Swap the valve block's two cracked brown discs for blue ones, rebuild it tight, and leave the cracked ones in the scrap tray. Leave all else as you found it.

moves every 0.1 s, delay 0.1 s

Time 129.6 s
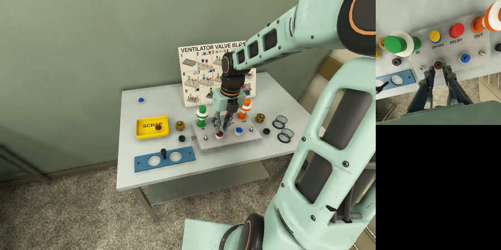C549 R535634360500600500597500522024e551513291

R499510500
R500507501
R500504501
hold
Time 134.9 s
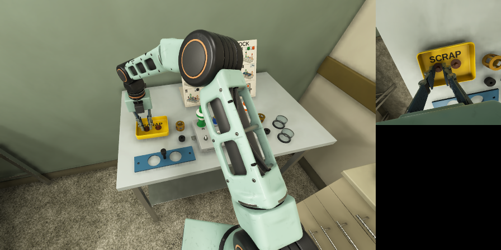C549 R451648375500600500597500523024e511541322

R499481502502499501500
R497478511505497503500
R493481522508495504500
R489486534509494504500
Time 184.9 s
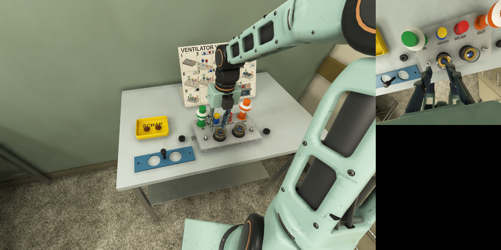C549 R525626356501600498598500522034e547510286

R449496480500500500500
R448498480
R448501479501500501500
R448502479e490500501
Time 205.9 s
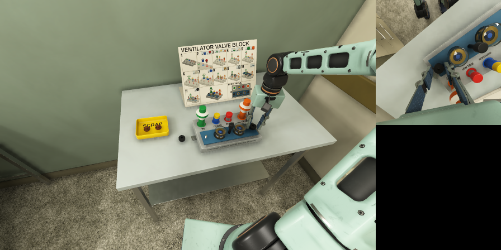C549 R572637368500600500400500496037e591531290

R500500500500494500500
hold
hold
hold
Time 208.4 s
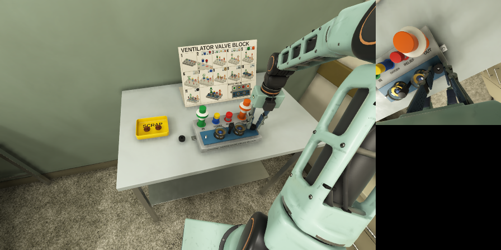C549 R572637369500600501597500474028e561518297

R500500498499560500500
R500500498499559501500e491500504
R500500498499559501500
R499500499499559500500
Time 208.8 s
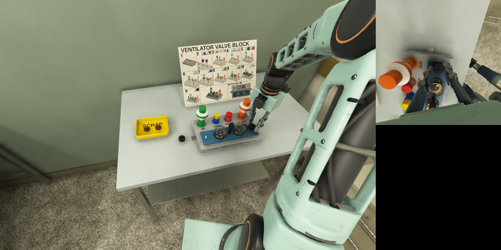C549 R573637369500600500541500409028e556518299

R499500499500559500500
R499500499500558500500
R499500499499559500500
R499500499499559500500
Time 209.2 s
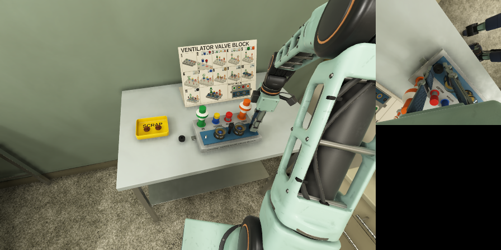C549 R573637369500600500446500416028e550517300

R499500500499558500500
R500500500499558500500e490501504
R500500500499559500500
R500499500499556500500
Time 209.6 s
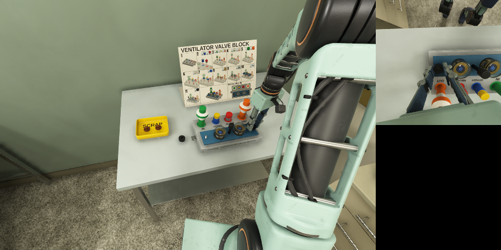C549 R572638369500600500401500488028e544518302

R500499500500538500500
R500499500500519500510
R500499500500507500509
hold
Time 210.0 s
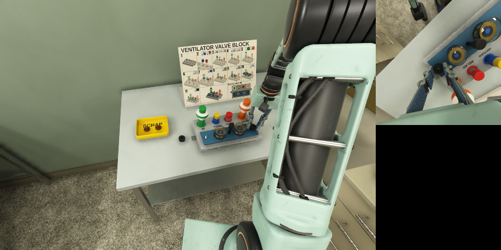C549 R572637369500600500403500525033e542518303

hold
R500501500500495500500
R500501500500475500500
R501500500500454500500
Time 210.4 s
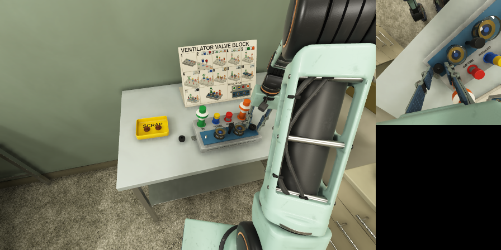C549 R572637369500600500402500518038e543518303

R501499500500445500500
R500500500500443500500
R499500500500443500500
R500500500500442501500
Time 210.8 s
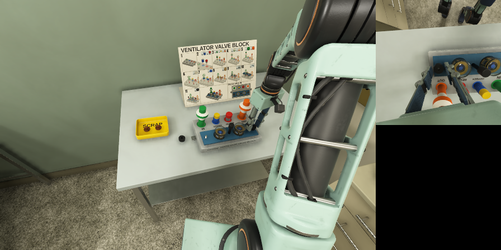C549 R572637369500600500420500440037e548518301

R500500500500442501500e516500495
R500500500500442500500
R500500500500443500500
R500500500500443501500
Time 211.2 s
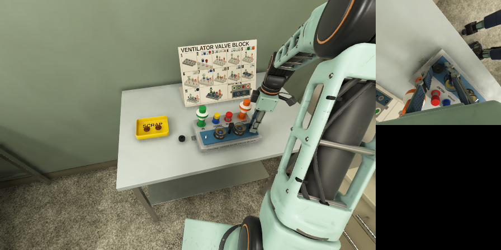C549 R572637369500600500504500400037e553517299

R500500500500442501500
R500500500500442500500
R500500500500442500500
R500500500500443500500
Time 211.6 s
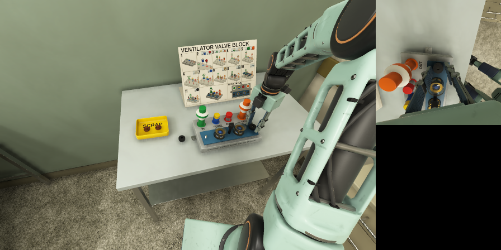C549 R572637369500600500579500438038e559518298

R500500500500442500500e516502495
R500500499500442500500
R501500499500443501500
R500500500500443501500
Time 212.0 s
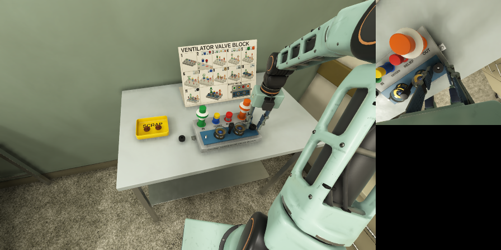C549 R572637368500600500600500510037e565519296

R500500501500443500500
R500500500500442500500
R500500500500443500500
R500500500500443500500
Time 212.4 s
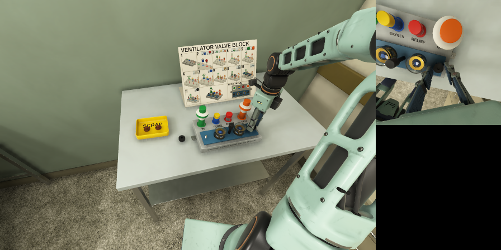C549 R572637368500600500558500582037e571520294

R499500500500442500500e520507495
R500500500500442500500
R501500500500443500500
R500500500500443501500
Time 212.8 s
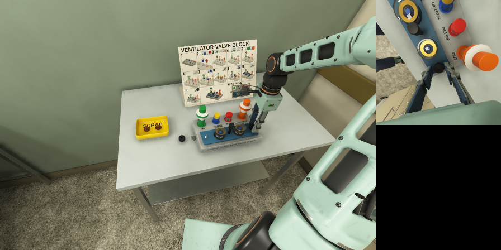C549 R572637368500600500465500594038e579524293

R500500500500443501500
R500500500501442500500
R500501500501443500500
R500501500500446500500
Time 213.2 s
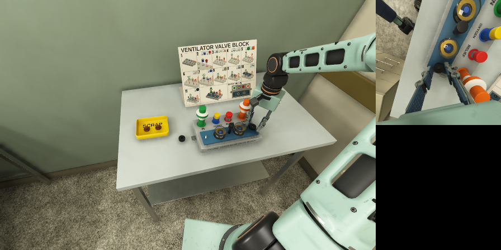C549 R572637368500600500406500535037e587528291

R500500500500463500500
R500500500500482500480
R500500500500494500500
hold
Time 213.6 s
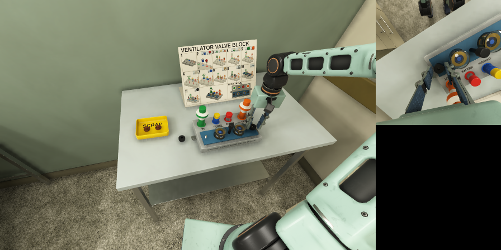C549 R572637368500600500400500499031e591530290

hold
hold
hold
hold
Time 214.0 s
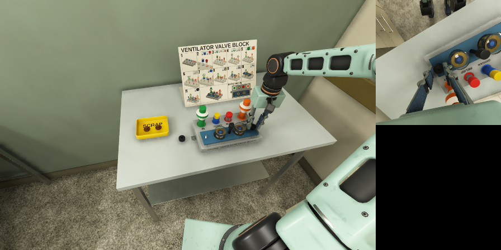C549 R572638368500600500400500499029e591530290

hold
R501500500500524500500
R501500500500547500500e486490502
R501500500500556500500
R501500500500557500500
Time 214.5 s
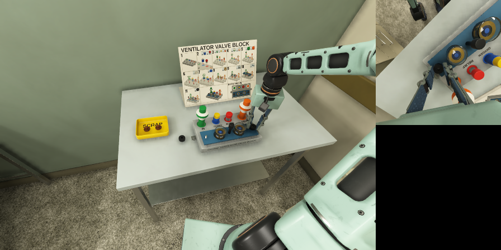C549 R572638368500600500409500541029e586527291

R501500500500558500500
R501500500500558500500
R501500500500558500500
R501500500500558500500
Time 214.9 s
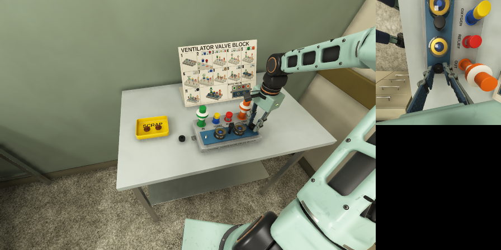C549 R572637368500600500472500596029e577523293

R501500499499558500500
R501500499499558500500
R501500499499558500500e486496504
R501500499499558500500
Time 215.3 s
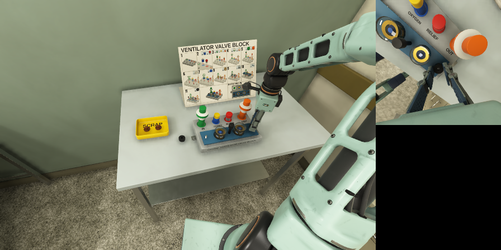C549 R572637369500600501554500584029e570520294

R501500498499558500500
R501500498499558500500
R501500498499557500500
R500500498499557500500
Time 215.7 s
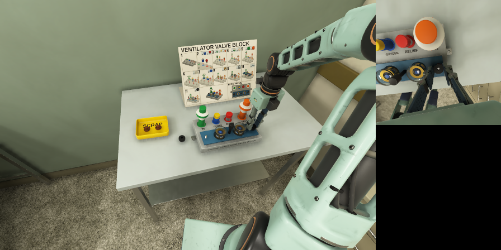C549 R572637369500600501600500504029e563518296

R500500498499558501500
R500500498499558501500
R500500498499557501500e491499503
R500500498500558500500
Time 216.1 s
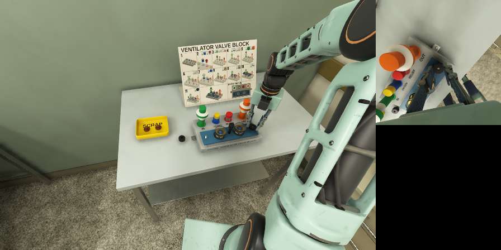C549 R573637369500600500576500435029e558518298

R499500498500558500500
R499499498500557500500
R499499499500557500500
R499499499500558500500
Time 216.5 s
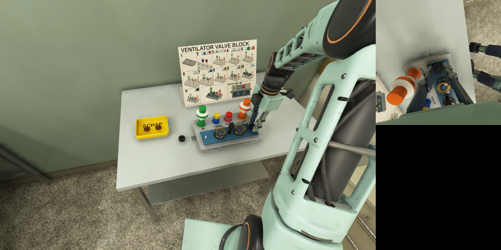C549 R573637369500600500501500400029e552517299

R499499499500558500500
R499499499500554500500
R499499500500537500500
R499499500500517500510
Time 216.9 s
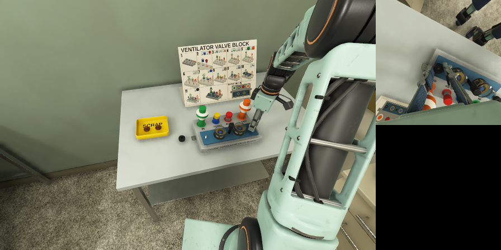C549 R573637369500600500426500433029e548518301

R499499500500506500508
R500499500500502500500
hold
R501500500500496500500
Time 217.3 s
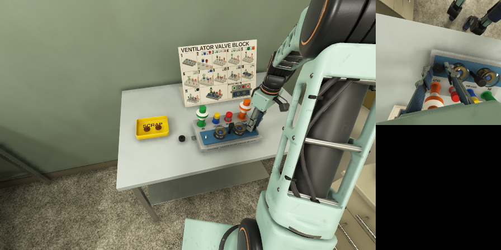C549 R572637369500600500422500438037e547518301

R500501500500475500500e509500498
R500501500500453500500
R501500500500442500500
R500500500500443500500
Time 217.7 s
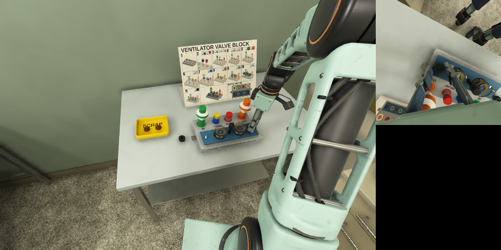C549 R572637369500600500458500409037e551517300

R500500500500455500500
R500500500500472500481
R499500500500486501500
R500500500
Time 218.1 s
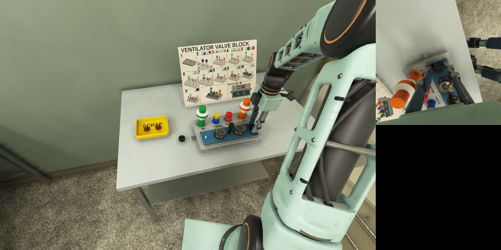C549 R572637369500600500515500401037e554517299

R500500500500500500500
hold
hold
hold
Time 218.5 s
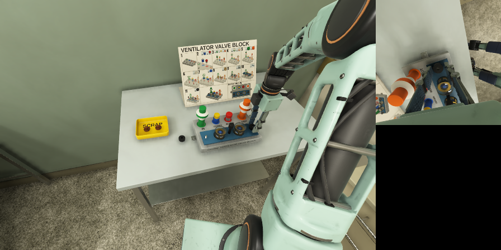C549 R572637369500600500516500401034e554517299

hold
hold
hold
hold
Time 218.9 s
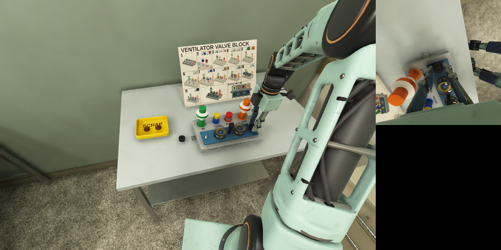C549 R572637369500600500516500401027e554517299

hold
R500500499500518500500
R500500499500535500500
R500500499499542500500
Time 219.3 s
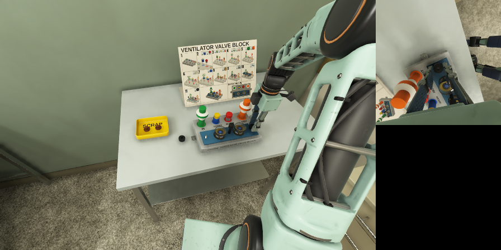C549 R572637369500600501493500400027e553517299

R500500499499542500500
R500500499499531500500
R501500499500518500500
R501500499500509500500
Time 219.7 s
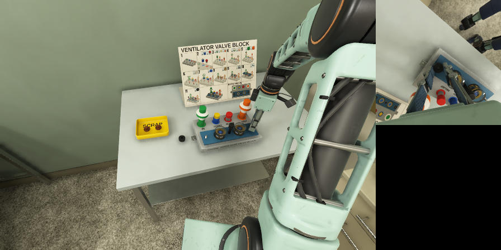C549 R572637369500600500453500412029e550517300

hold
hold
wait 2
R500500499500502500510
R500500499500502500508
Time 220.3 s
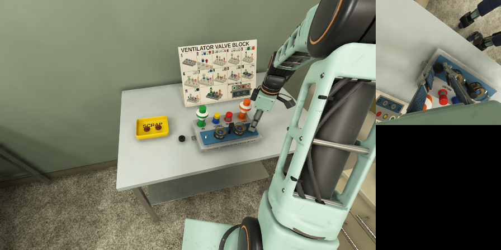C549 R572637369500600500451500413029e550517300

hold
hold
hold
hold
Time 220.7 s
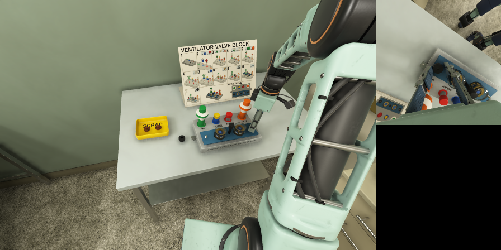C549 R572637369500600500449500414037e550517300

R500497500500498500500
R500492500500494500500
R498483499500483500500
R495474498500467500500
R488471495500456500500
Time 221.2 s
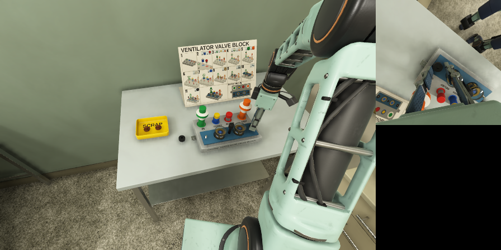C549 R572632368500600500467500406037e550515296

R479475492499453500500
R470481489499453500500
R461486488500452500500
R454492487500452500500
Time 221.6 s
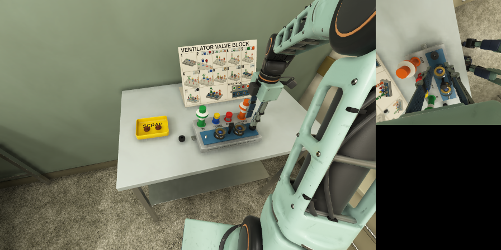C549 R561622364500600500535500406037e547510287

R450498488500453500500
R448504490499453501500
R447507491499453501500
R448510494500453500500e497501504
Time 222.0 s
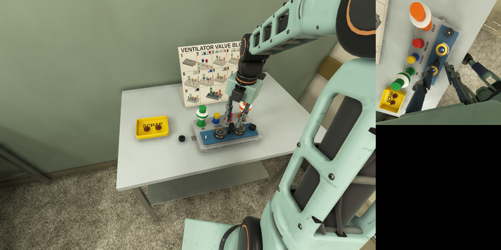C549 R537622359500600500592500460037e543509283

R447513496500452500500e498503510
R449515499499453501500e496506517
R449518502499454501500
R451520504500454501500
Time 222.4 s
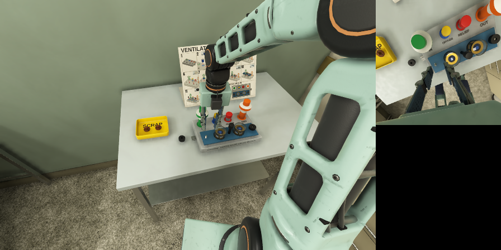C549 R517628358501600500598500522037e541511290

R451522505500453501500
R458523506500453501500
R466525506500452501500
R479522504501461501500
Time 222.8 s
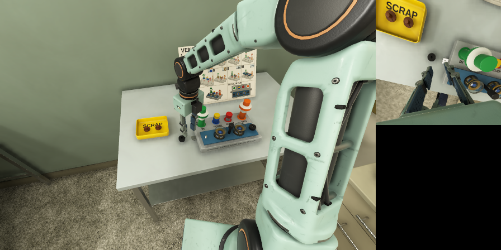C549 R496639360501600499552500585037e539518303

R490517502501474501500
R497509500500486501500
hold
R501501500
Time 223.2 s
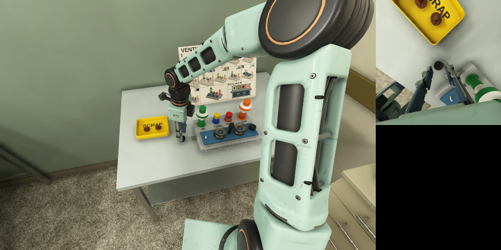C549 R493644360500600499528501596037e539521307

hold
hold
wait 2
R500505500
R500510500501500500500
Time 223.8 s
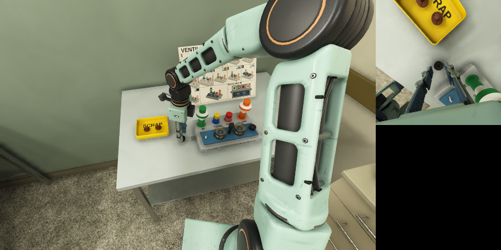C549 R494644361500600500529500596037e539521308

R500512500
R500510500
R500506501
R500503500500500500481
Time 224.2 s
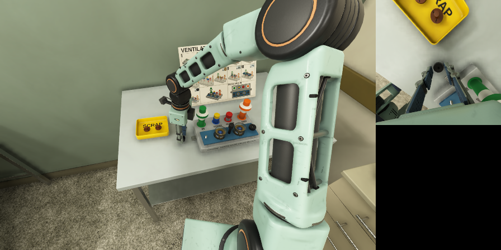C549 R494649361500600500529500596037e538523309

R500501500
hold
hold
hold
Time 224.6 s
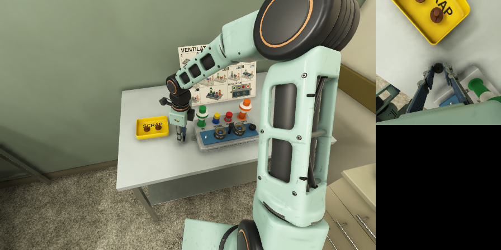C549 R494649361500600500529500596028e538523310

hold
R500500500500499500500
R500496500500495500500
R501491500500488500500
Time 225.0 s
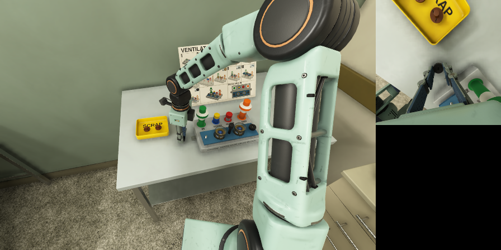C549 R494649361500600500527500596028e539523309

R505484499500472500500
R511479498500456500500
R517478497500448500500e528496491
R520480497500446499500e530498491
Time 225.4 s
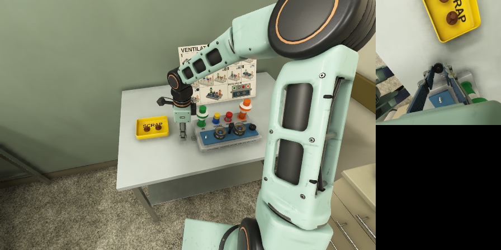C549 R497642360500600501478499598028e547521306

R522483496500446499500e528499490
R523484496500445500500
R524485495499446500500
R525487495499446499500
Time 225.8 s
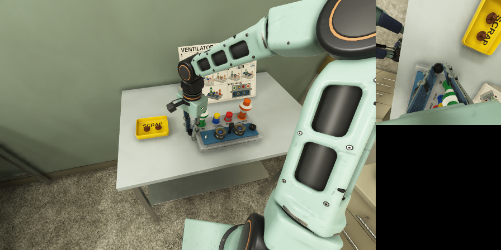C549 R507634358500600501414499552028e559520301

R525490496500446499500
R526493496500445500500
R521501496500445500500
R515508497500449500500e534522508
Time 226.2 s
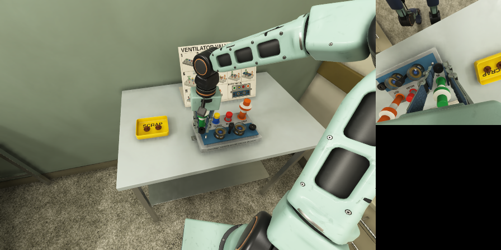C549 R518631356500600500407500464028e573523298

R507509499500468499500e527522511
R502506500e514514508
R499503500
hold
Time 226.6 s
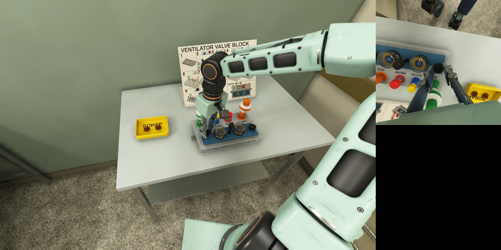C549 R520633356500600500421500439028e580530301

hold
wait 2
R500503500
R500507500
R500506500
